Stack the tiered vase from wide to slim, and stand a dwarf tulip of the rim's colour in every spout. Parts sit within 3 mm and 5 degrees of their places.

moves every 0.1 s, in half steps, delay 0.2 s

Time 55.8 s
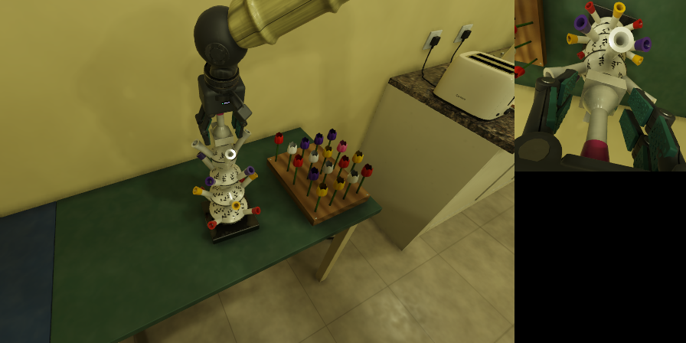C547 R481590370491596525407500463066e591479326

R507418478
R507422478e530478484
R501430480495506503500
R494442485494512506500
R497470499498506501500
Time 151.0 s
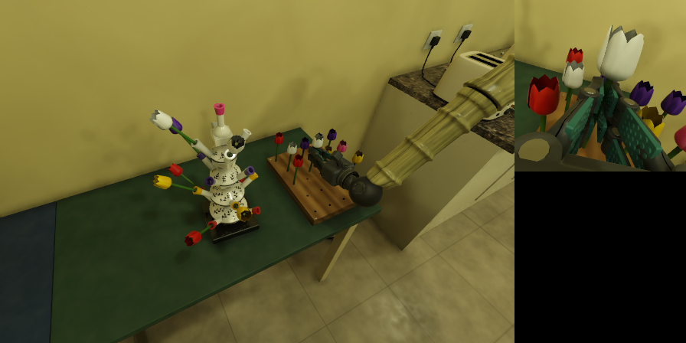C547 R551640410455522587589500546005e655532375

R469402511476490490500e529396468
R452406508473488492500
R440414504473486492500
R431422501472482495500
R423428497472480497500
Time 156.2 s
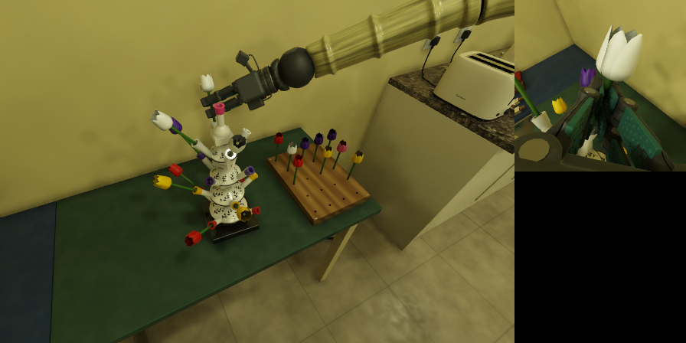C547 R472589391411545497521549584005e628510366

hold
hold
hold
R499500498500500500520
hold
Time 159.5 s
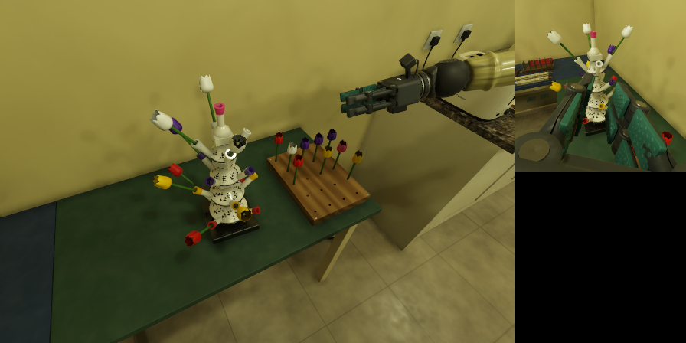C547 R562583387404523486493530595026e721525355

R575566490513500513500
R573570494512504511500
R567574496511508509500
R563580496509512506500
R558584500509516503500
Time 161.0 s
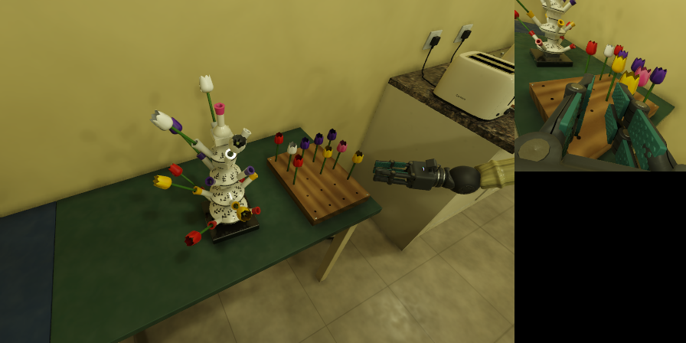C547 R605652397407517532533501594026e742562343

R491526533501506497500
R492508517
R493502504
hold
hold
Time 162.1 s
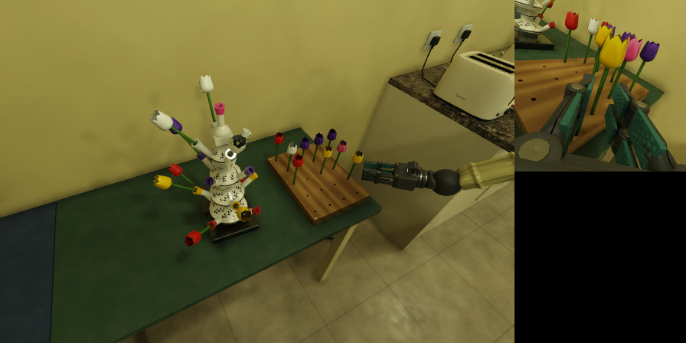C547 R602659406409519538539500592026e735564349

R453508520
R467506512
R485502506
hold
R496498498
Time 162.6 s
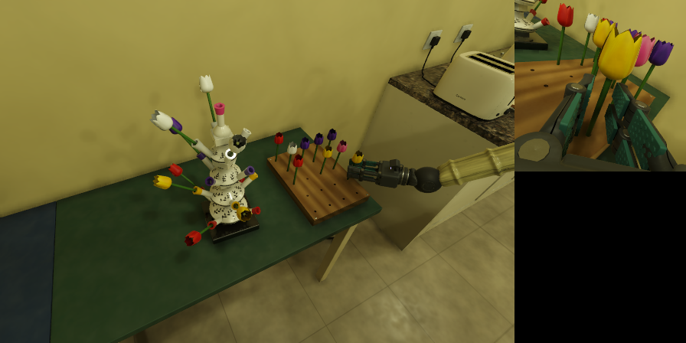C547 R591662411410519539539499592026e723566357

hold
R497500499500500500474
hold
R502500499
hold
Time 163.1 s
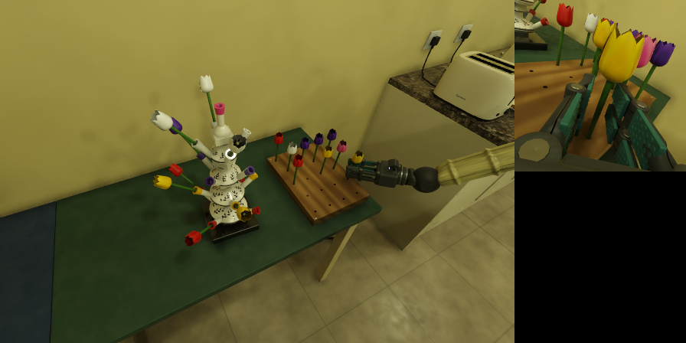C547 R590662411410519539540499592014e723566358

hold
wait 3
R501486497
R501470497
R501450497
R497434495498500501500
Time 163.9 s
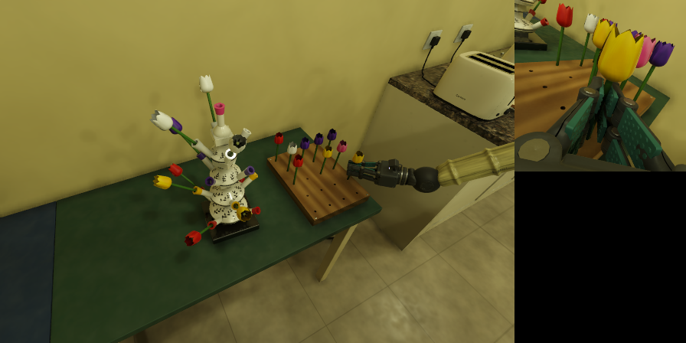C547 R590661411410519539540499592005e723566357

R478424486491498504500
R455422477482496510500
R437426475478496515500
R425430476477496516500
R421438479476494514500
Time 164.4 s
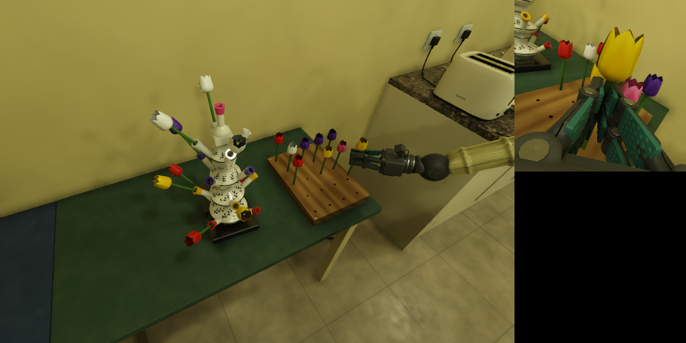C547 R586644408409518537539507592005e729560354

R414442483476492514500e456492527
R409450487476490514500e445494533
R404460490476488514500e435492537
R400468495477486513500
R400474498478484510500
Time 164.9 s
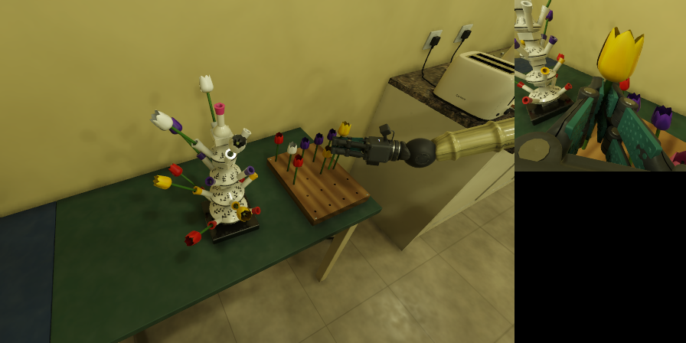C547 R561626403404512526528536589005e715557363

R399478503478484507500
R398484506480482506500
R398490506482480502500
R397494509484480498500
R396494510486480497500
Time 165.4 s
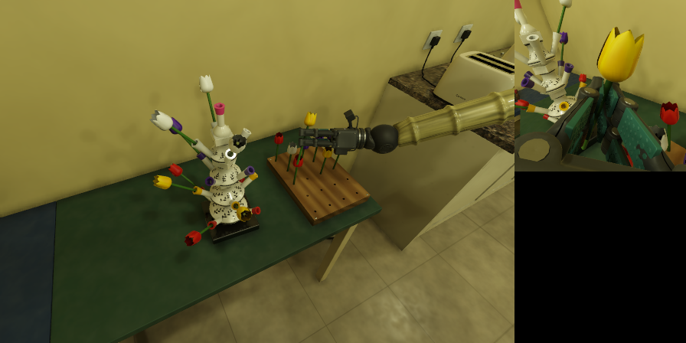C547 R536620403401508509512554583005e693553372

R399498511488480496500
R399500511488480493500
R397502512490480490500
R397502512492482488500
R397502512494482487500
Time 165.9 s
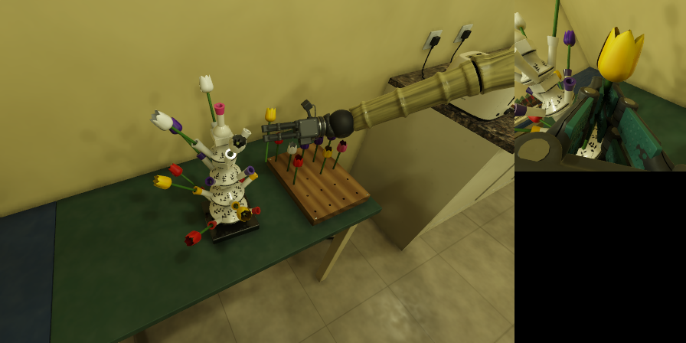C547 R508620405401510486496565576005e656543377

R399504511494482487500
R400504510495484486500
R406502508497488488500
R418498504498492489500
R441498502500494493500
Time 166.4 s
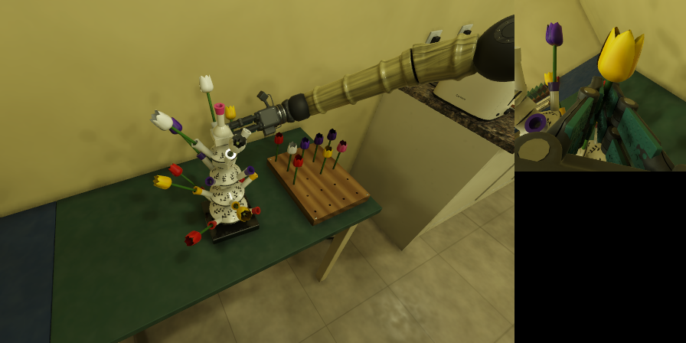C547 R477621408409522465490571570005e610543369

R458498502499496496500
R479500502
hold
hold
hold
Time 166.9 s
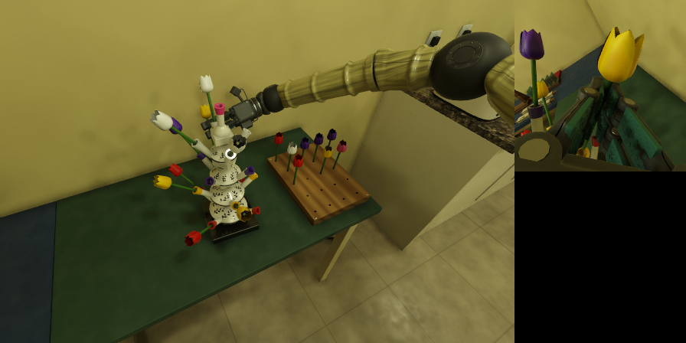C547 R464621408412526460491572569005e597548364

hold
R500500500
R503502498
R504508492
R505512487
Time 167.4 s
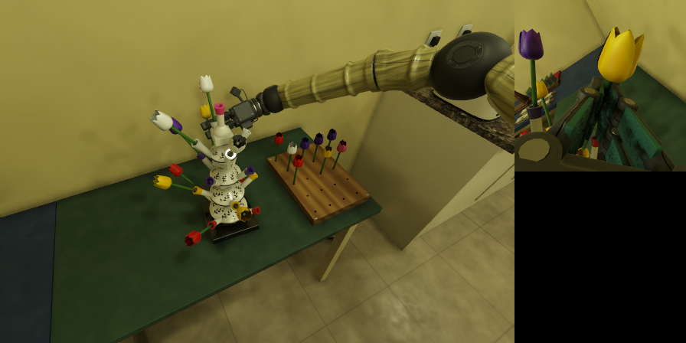C547 R464621409412526461491572569005e598548364

R504514485
R506516484
R507520478
R509524474
R511526473
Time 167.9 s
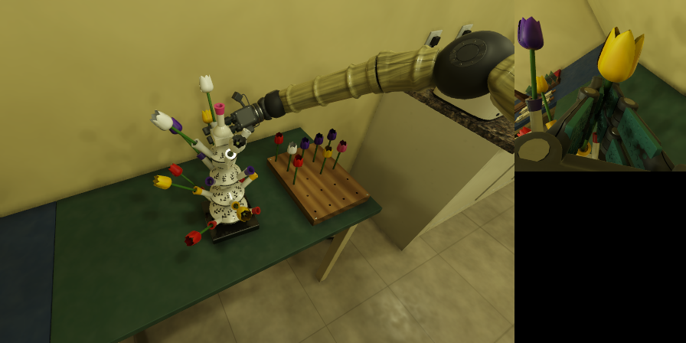C547 R466624406412526461491572569005e600548365

R510524476
R507518481
R504512485
R502506492
R501504497
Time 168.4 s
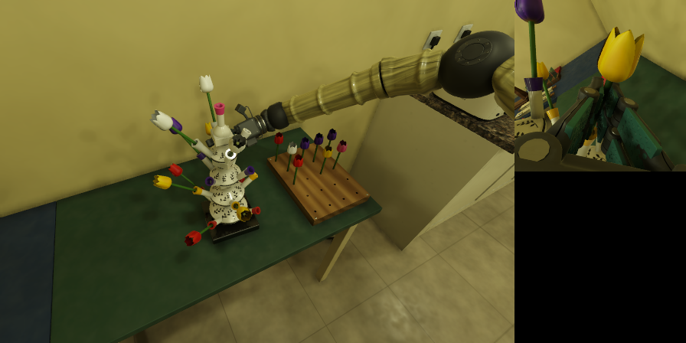C547 R469631399411526461491572569005e604548367

R501502497
hold
R500498500
hold
hold
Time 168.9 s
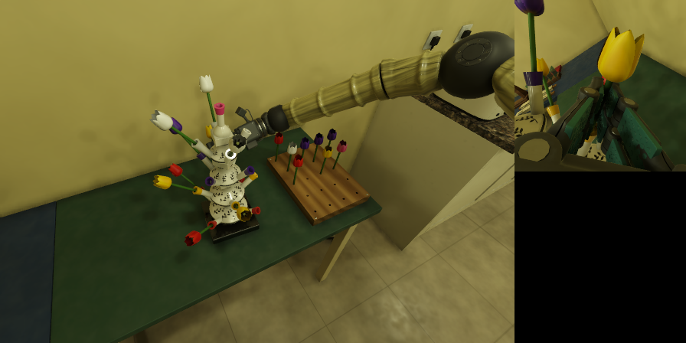C547 R469632398412526461491572569005e604548367

R499500498500500500520
hold
hold
hold
hold
hold
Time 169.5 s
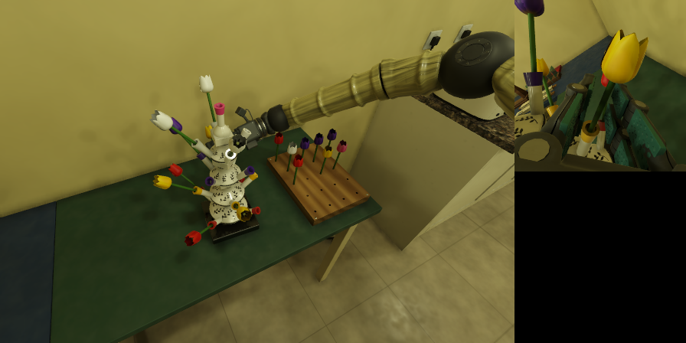C547 R469632398412526461491572569026e603548367

R511496505
R523492509
R540486516
R555484521
R571480522502498499500
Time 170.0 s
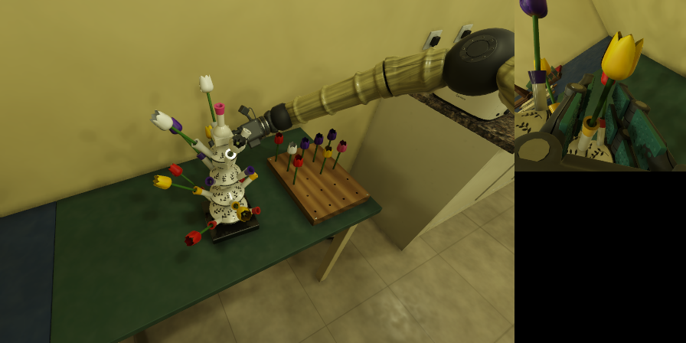C547 R472631400412526461491572569026e606547368

R580474518504494499500
R589474514506492498500
R600476512508492497500
R602480508508492497500
R604484504506490498500
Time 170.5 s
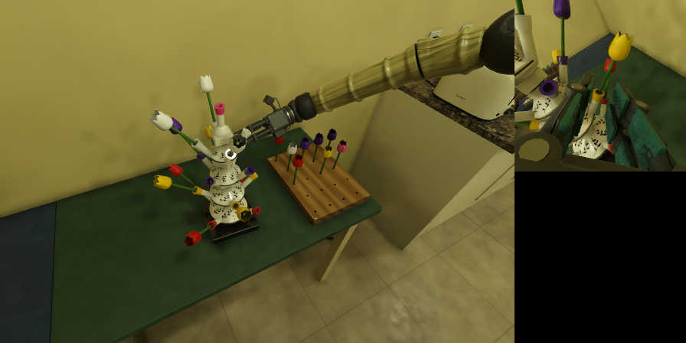C547 R494625405413528459489569571026e621538372

R602488501507490500500
R601490499510490500500
R603494495511490502500
R604498493511492502500
R603502491512492504500
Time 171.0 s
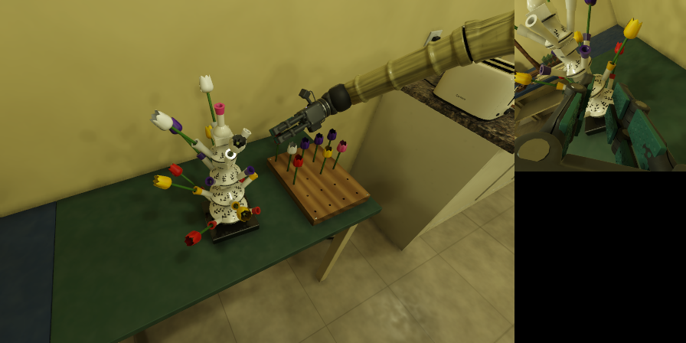C547 R525622406416532455483562576026e646526374

R601506489512492504500
R600510488513492505500
R602514487514492507500
R601518485516494509500
R601524485516496509500
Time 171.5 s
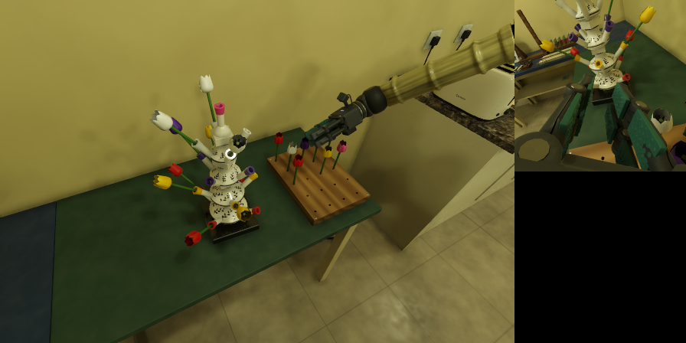C547 R550623404417533455476552582026e665523373

R598528484515496512500
R595532484516496513500
R593538488518498512500
R590544490516500513500
R586552495516500513500
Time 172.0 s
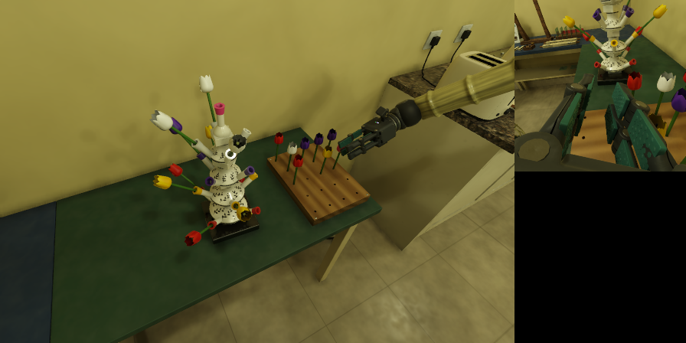C547 R578631400415531458469536588026e690527369

R580560504516502513500
R563566522517502515500
R545572542517502515500
R519566564516504513500
R495554578515506512500
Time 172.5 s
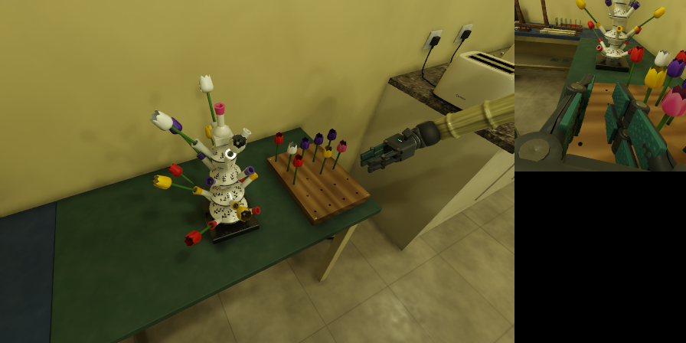C547 R599647403410525464467517593026e707541365

R477536583514506510500
R469524579513506508500
R469512562509504506500
R475506541505504504500
R483500521
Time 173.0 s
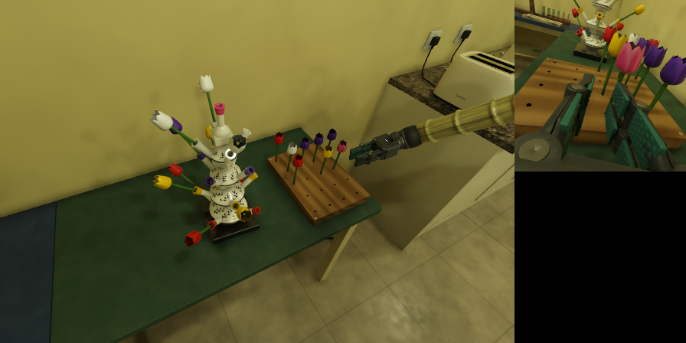C547 R596659424407519469469502595026e694557371

hold
R496496501500500500500
hold
R499500498
hold
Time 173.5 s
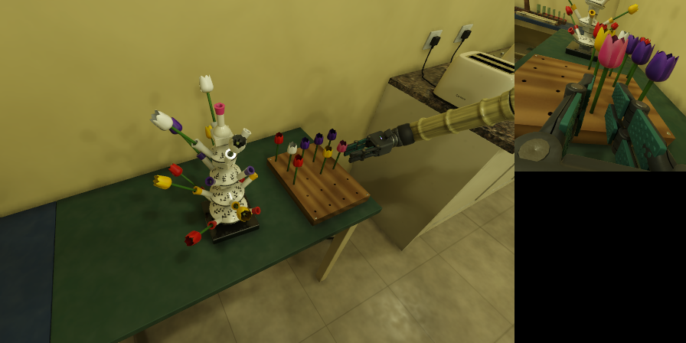C547 R593659428406518470470500595026e689561373

hold
R502498499
R502496499
hold
R499498498
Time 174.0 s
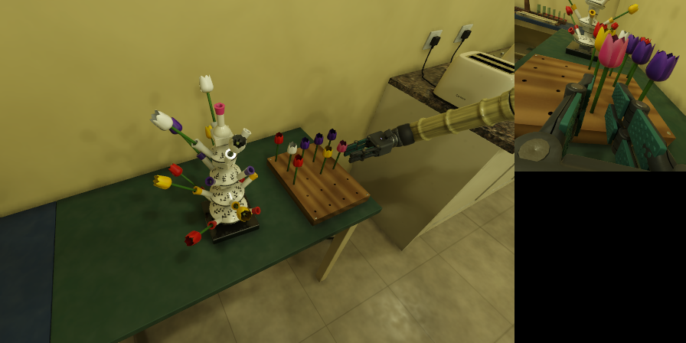C547 R594659428406519470470500595026e689561373

hold
hold
R480502492
R459508486
R446510484
R444510482
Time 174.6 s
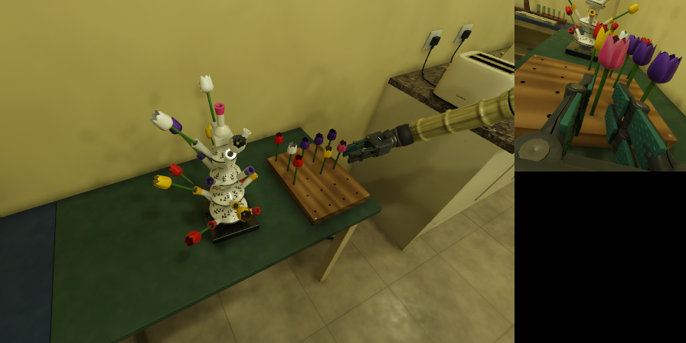C547 R589660427406518470470500595026e687561373

R457506486
R474502491
R489500495
hold
R497498499
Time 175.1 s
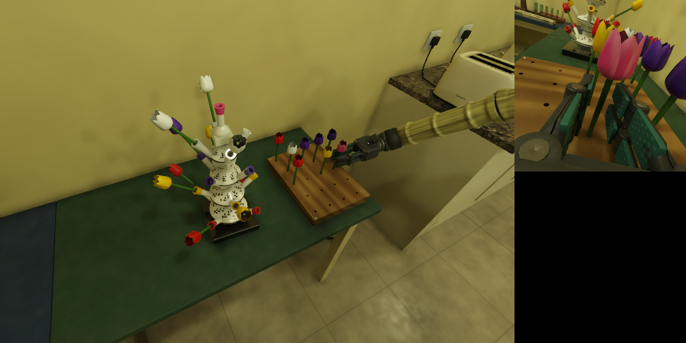C547 R580662424406518470470500595026e682562374

R497498499500500500474
hold
hold
hold
hold
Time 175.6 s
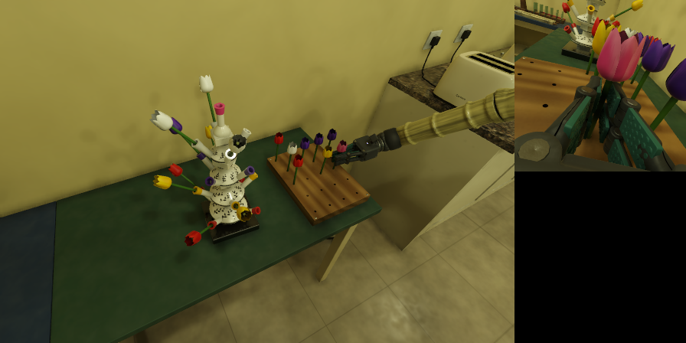C547 R580662424406518470470500595005e682562374

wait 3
R502486499
R502470499
R501450497
R501434497501500497500
R499420496496496491500
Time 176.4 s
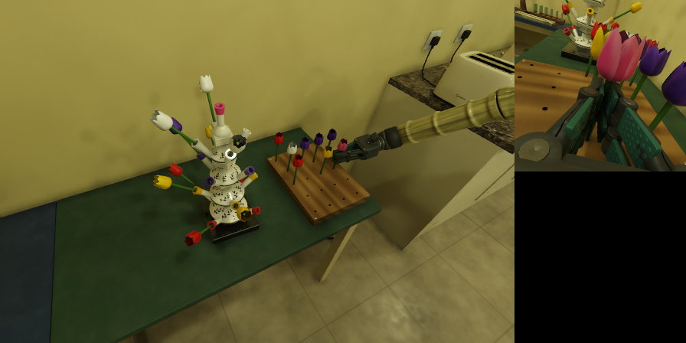C547 R580657424406518471470500595005e685558374

R496408491489490483500
R487404480484484480500
R478404474483482478500
R467408469482482476500
R456412464482480476500e452420494
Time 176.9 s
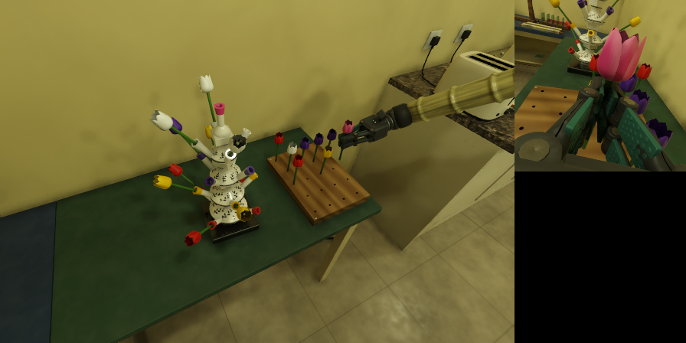C547 R578634421411527462464513592005e685536372

R445420462484480480500
R438426462485482481500
R434430463485484486500
R428432462488486489500
R425436464490488492500
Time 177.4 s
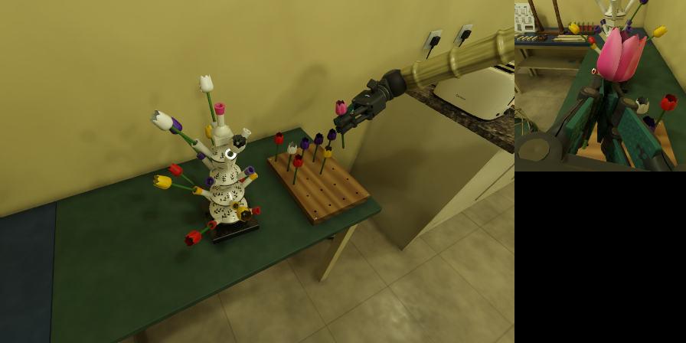C547 R565612412425536444454534582005e670517371

R423438465493488497500
R420440464497490502500
R420442464499494506500
R420442464501496509500
R423442465503496512500
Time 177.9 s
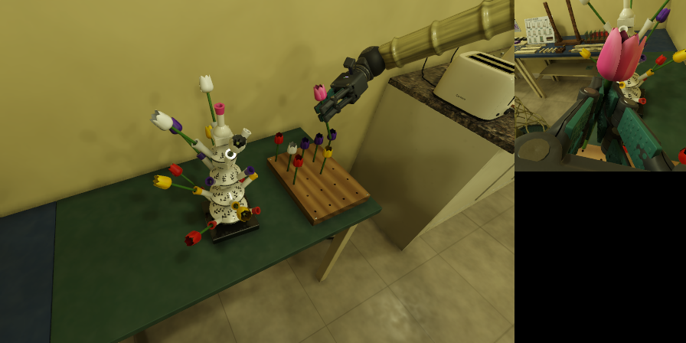C547 R547597403433535434448541575005e657510369

R420444464508498516500
R422444466511500519500
R423444465512502521500
R423444465512502521500
R422446463513502523500
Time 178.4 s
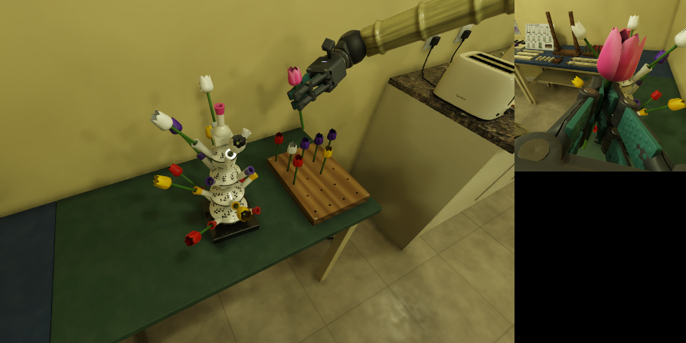C547 R523580392431530434440528575005e648504367

R420446464513504523500
R422446463515504522500
R424444462513504520500
R425444461509504513500
R424446459504504507500
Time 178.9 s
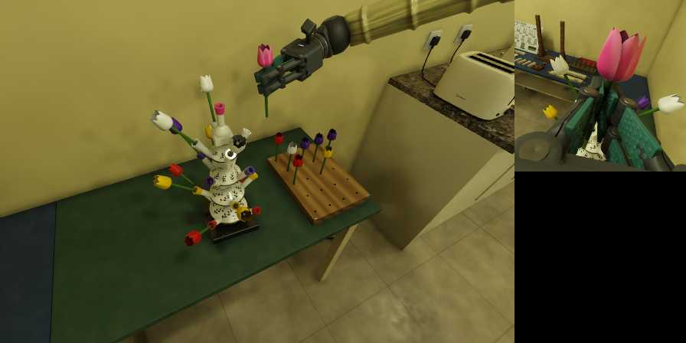C547 R503566383425523438438509578005e643502365

R430450461502502503500
R439456467
R455466477
R472476483
R486488490
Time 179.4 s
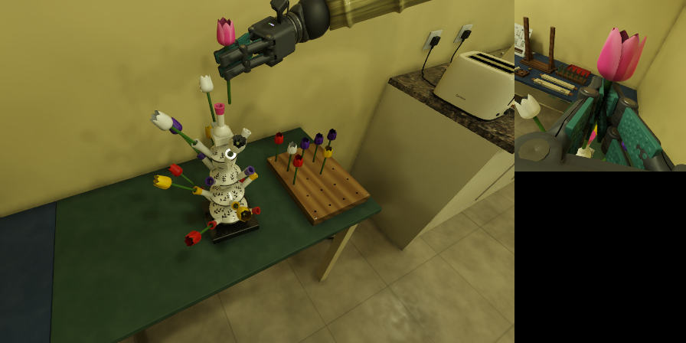C547 R483551372423521440439501579005e631496361

R494496494
hold
hold
R500500500
hold
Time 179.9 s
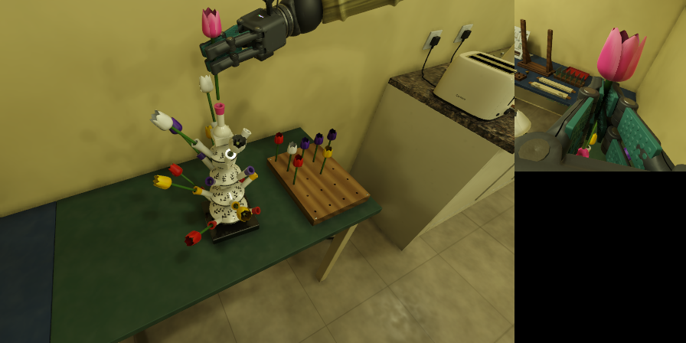C547 R480549370422521441439501580005e630496360

R500500500
hold
R500500500
R500500500
R500500500
hold
R500504500
R500512500498500501500
R500520500
R499522498
R499524498
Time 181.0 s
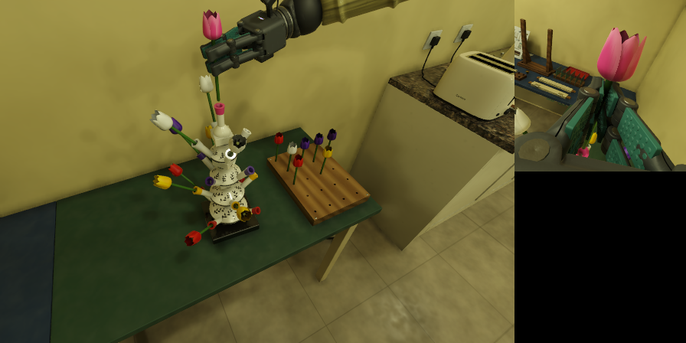C547 R480551371422520441439501580005e629497361

R499528498
R499534498
R500538500
R500536500498500501500
R502528499498500504500
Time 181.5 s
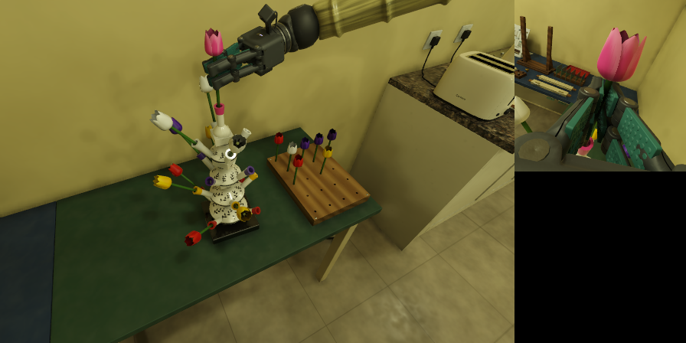C547 R480558371422520440439501580005e629501362

R502518499
R501512502
R500506500500500500520
R499504498
hold
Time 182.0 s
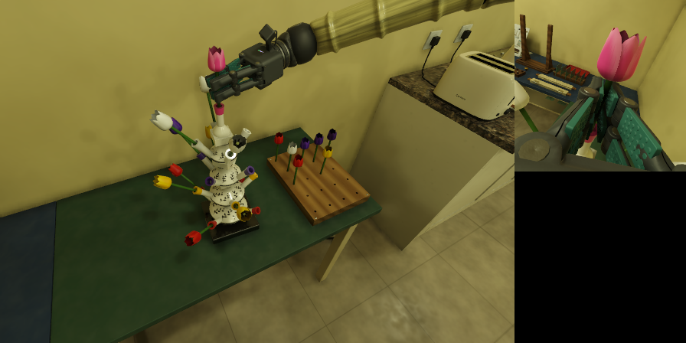C547 R480565371422518440439501580005e628506365

hold
hold
hold
hold
hold
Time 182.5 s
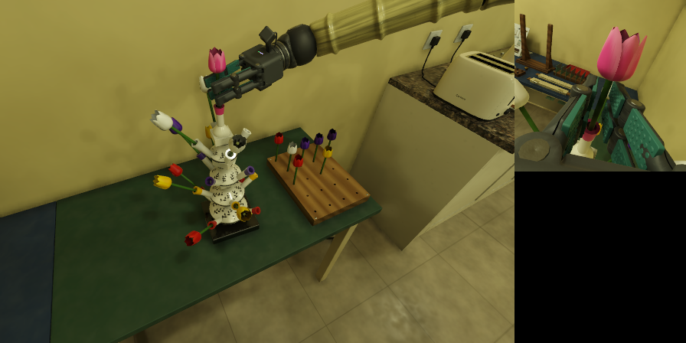C547 R480566371422518440439501580026e628506365

hold
hold
R509498506
R522494514
R536490524
R547492534
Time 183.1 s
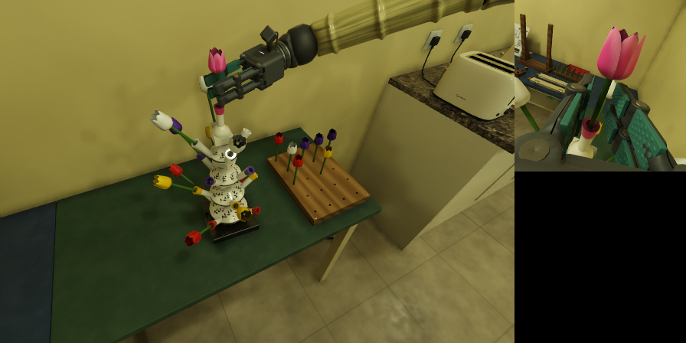C547 R482565372422518440439501580026e630506365

R561502541e547508512
R574516549501498502500
R584526552501494504500
R586530553502492506500
R585534551504490507500
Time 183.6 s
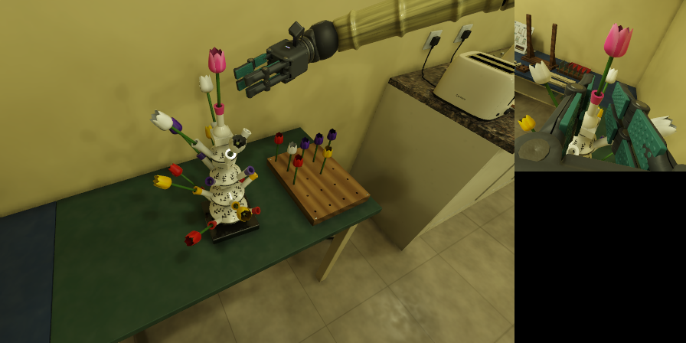C547 R500567384422517439438500579026e643509368

R584534549504490507500
R582536550503494505500
R582540550504496502500
R582542550504500499500
R580542547504504499500
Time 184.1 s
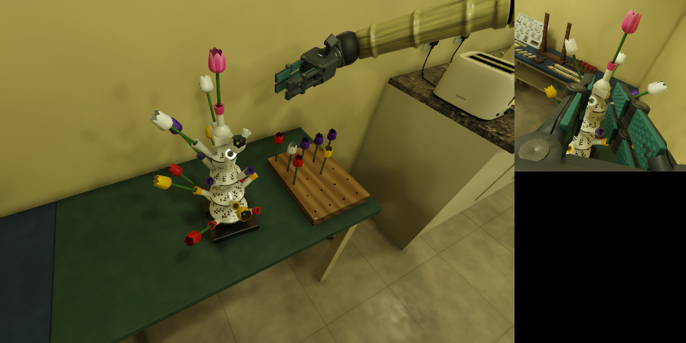C547 R524578399425515435434494575026e655517371

R580542547505508497500
R580544550504514492500
R579546548504518488500
R577550547504520485500
R576552548503524483500
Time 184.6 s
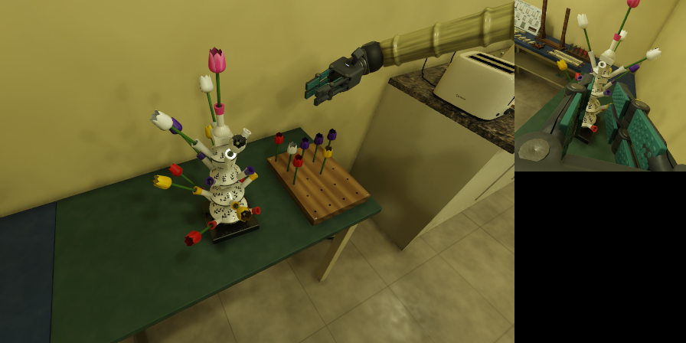C547 R544589412421521443440494580026e667520372

R575554546502526482500
R575556546504526481500
R575560546504526481500
R572562546503524483500e539508493
R568566543502518484500e532522498
